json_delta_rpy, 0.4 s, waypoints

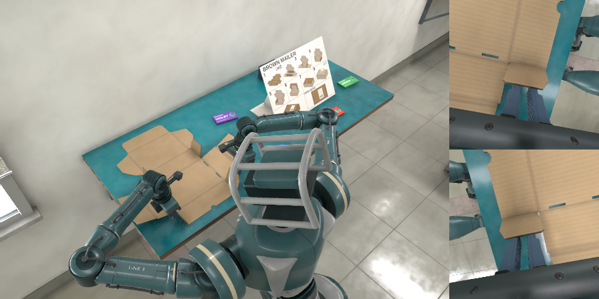R 388 -157 64, -2 20 -98, 100 2 -1, 12. L 382 144 62, -1 -20 -98, -100 -1 1, 12. Base. Camera -300 463 1128, 54 -44 -71, -63 -78 0

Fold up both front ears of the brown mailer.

{"right": {"position": {"x": -0.5, "y": 35.7, "z": -11.5}, "rotation": {"roll": 1.7, "pitch": 3.4, "yaw": 0.0}}, "left": {"position": {"x": 1.4, "y": -36.3, "z": -11.5}, "rotation": {"roll": -2.2, "pitch": 3.2, "yaw": 0.1}}}
